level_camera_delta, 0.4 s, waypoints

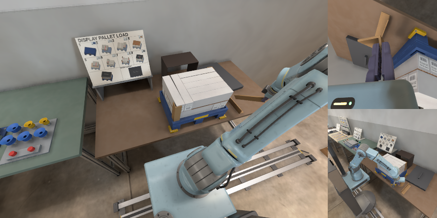R 575 535 470, 16 96 22, -64 27 -72, 3. Base. Camera 770, 0 80 60, 100 0 0

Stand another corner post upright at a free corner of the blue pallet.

R441432485472459451497 B500500500
